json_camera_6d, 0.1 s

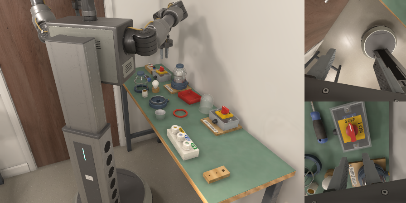R 85 -321 1656, 1 86 50, 90 -23 37, 27. L -450 -522 1490, 2 86 50, 74 32 -59, 72. Base. Camera 1585, -2 -87 -50
{"right": {"position": [0.085, -0.321, 1.656], "rotation": [-0.437, -0.449, 0.780, 0.900, -0.231, 0.371], "gripper": 0.027}, "left": {"position": [-0.450, -0.522, 1.490], "rotation": [0.668, -0.387, 0.635, 0.744, 0.322, -0.586], "gripper": 0.072}, "base": [0.000, 0.000, 0.000]}

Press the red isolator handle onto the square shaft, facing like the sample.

{"right": {"position": [0.091, -0.331, 1.634], "rotation": [-0.437, -0.446, 0.781, 0.900, -0.227, 0.373], "gripper": 0.027}, "left": {"position": [-0.450, -0.522, 1.490], "rotation": [0.668, -0.387, 0.635, 0.744, 0.322, -0.586], "gripper": 0.072}, "base": [0.000, 0.000, 0.000]}
